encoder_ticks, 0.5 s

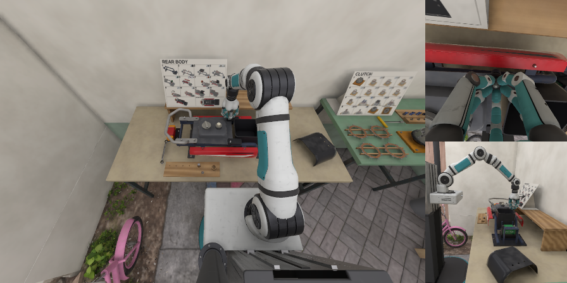R joints -7 44 83 0 53 147, 677 78 199, 0 -1 -100, -76 -65 1, 16, tips 0 -17 146, 17 -5 146, 10 13 146, -9 13 146, -15 -4 146. Torso joints 713. Base. Head 0 57. Camera 13 187 906, 54 0 -84, 0 -100 0
1966,2554,2989,2044,2651,3717,16,0,-17,146,17,-5,146,10,13,146,-9,13,146,-15,-4,146,713,0,0,2048,2049,2697

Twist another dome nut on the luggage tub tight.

1966,2553,2991,2044,2649,3047,20,0,-18,146,18,-5,147,11,15,147,-11,16,147,-17,-5,147,713,0,0,2048,2049,2697
